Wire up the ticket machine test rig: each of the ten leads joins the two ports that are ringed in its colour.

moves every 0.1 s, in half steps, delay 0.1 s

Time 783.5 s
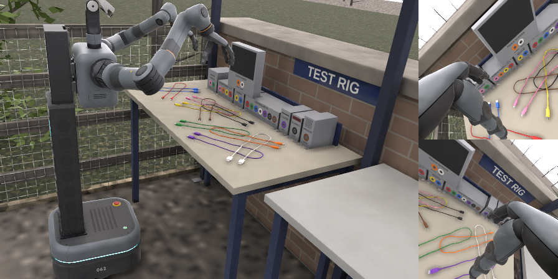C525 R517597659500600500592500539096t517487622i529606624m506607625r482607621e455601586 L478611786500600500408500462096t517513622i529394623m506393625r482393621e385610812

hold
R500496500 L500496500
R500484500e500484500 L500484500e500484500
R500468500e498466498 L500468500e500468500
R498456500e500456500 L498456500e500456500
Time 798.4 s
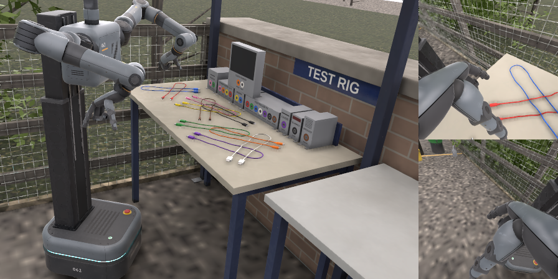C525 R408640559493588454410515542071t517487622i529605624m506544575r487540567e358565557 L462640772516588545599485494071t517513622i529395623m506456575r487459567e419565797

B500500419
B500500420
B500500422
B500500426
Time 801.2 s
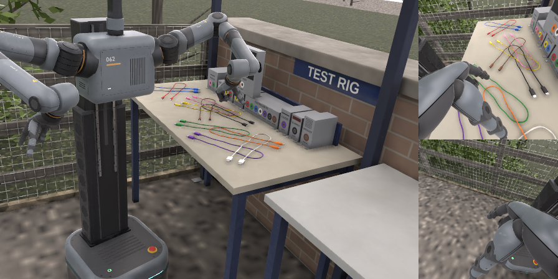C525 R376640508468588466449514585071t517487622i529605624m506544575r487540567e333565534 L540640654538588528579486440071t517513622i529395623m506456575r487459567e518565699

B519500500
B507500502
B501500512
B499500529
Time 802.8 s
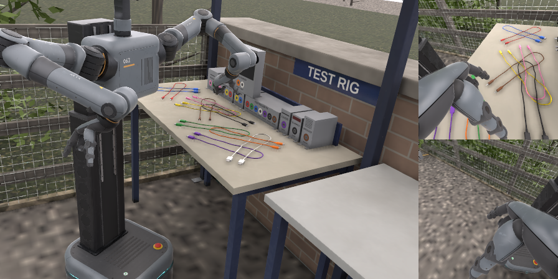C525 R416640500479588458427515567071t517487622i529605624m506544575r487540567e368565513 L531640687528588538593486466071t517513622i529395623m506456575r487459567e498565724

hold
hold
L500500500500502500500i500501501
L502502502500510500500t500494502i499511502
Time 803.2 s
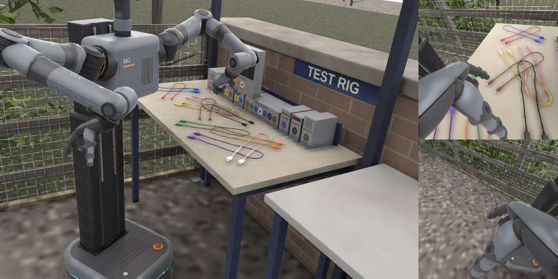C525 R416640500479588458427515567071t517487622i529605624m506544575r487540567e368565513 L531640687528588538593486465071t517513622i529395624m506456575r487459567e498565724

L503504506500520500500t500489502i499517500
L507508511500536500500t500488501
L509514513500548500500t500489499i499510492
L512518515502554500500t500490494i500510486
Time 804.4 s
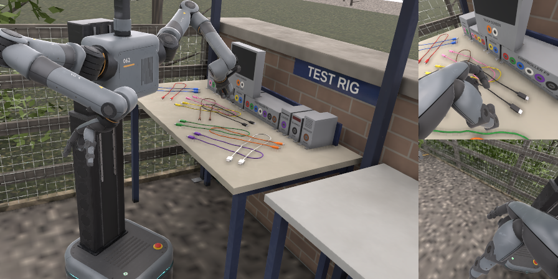C525 R416640500479588458427515567071t517487622i529605624m506544575r487540567e368565512 L542654698546588492506488401018t517478607i526433608m506456574r487460566e478556729

L525540525502558500500t501492498i500506498m500500499r500500499
L525544525500558498500t500499500i500500501m500500501r500499500
L527548525500554498500t500497499i500502499m500500501
L528552521500546500500t499502501i500496502r500500501
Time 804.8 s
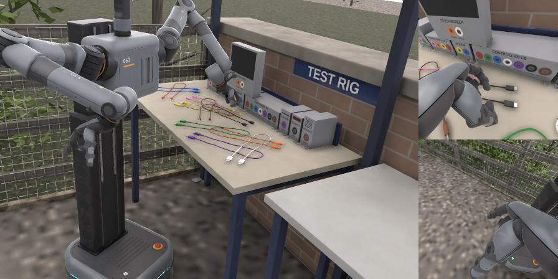C525 R416640500479588458427515567071t517487622i529605624m506544575r487540567e368565512 L548664702539588474463489408014t518475607i526433608m506456575r487459566e476553728

L524554519500538500500
L519548514500522500500
L513538509t500501500i500499500
L508520505500500500500
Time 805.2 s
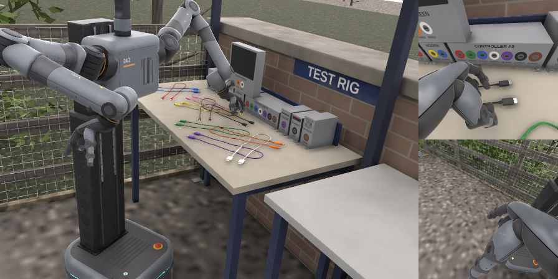C525 R416639500479588458427515567071t517487622i529605624m506544575r487540567e368565512 L552674705533588467447489416016t517476608i526431609m506456575r487460567e483557728

hold
hold
hold
hold
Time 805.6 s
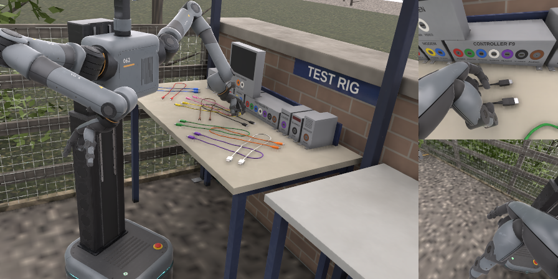C525 R416640500479588458427515567071t517487622i529605624m506544575r487540567e368565512 L552675705533588467447489416016t517476607i526431609m506456575r487460567e483557728

L502502498
L505502494
L507502493
L507502493
L507502495500502500500
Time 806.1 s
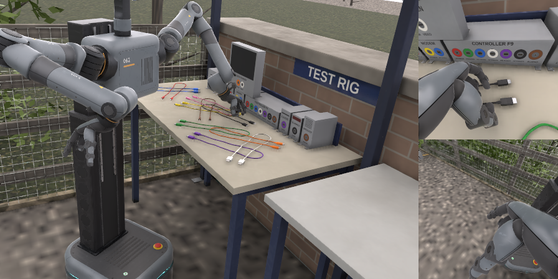C525 R416640500479588458427515567071t517487622i529605624m506544575r487540567e368565512 L553676704533588467447488416016t517476607i526431609m506456575r487460567e485558728

L509504495
L509506495
L507506493500502498500
L507504493
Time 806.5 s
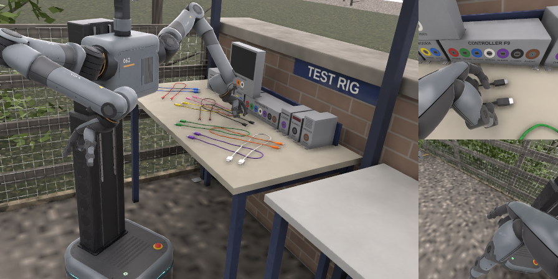C525 R416640500479588458427515567071t517487622i529605624m506544575r487540567e368565512 L555677703533588467446489417016t517476607i526431609m506456575r487460567e487560728

L507504495500502500500
L507504495
L507506495500502500500
L507506495
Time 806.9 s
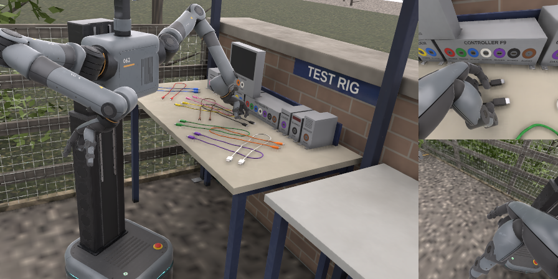C525 R416640500479588458427515567071t517487622i529605624m506544575r487540567e368565512 L556678701533588466445489417016t517476607i526431609m506456575r487460567e488561727

L505506494
L505506494500502500500
L505508494
L504508496
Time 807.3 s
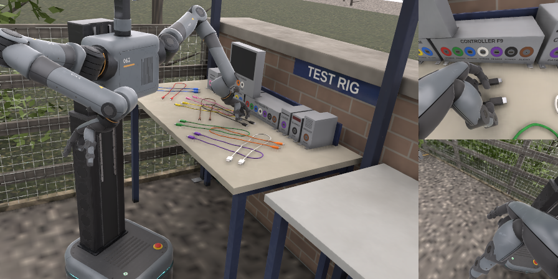C525 R416640500479588458427515567071t517487622i529605624m506544575r487540567e368565512 L558679700532588466444489418016t517476607i526431609m506456575r487460567e490562727

L504508496
L502508496
L502510496
L502510498
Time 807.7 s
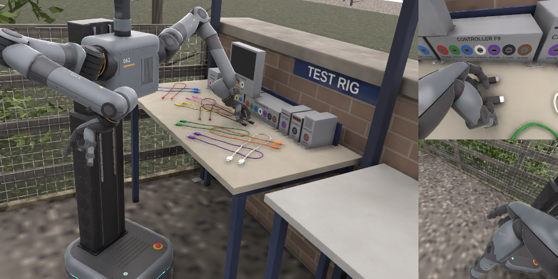C525 R416640500479588458427515567071t517487622i529605624m506544575r487540567e368565512 L559681699532588466444489418016t517476607i526431609m506456575r487460567e492564727

L502508498
L500508498
L500508500
L500508500
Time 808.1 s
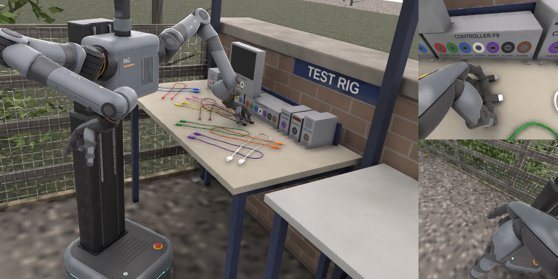C525 R416640500479588458427515567071t517487622i529605624m506544575r487540567e368565512 L559683699532588466444489418016t517476607i526431609m506456575r487460567e494565726

L500508500
L500500500
hold
hold
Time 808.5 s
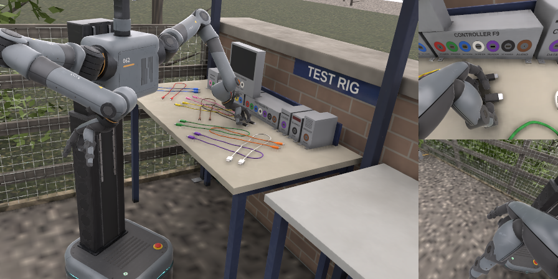C525 R416640500479588458427515567071t517487622i529605624m506544575r487540567e368565512 L559683699533588466444489418016t517476607i526431609m506456575r487460567e494565726

hold
hold
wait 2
L500504500
L498508500
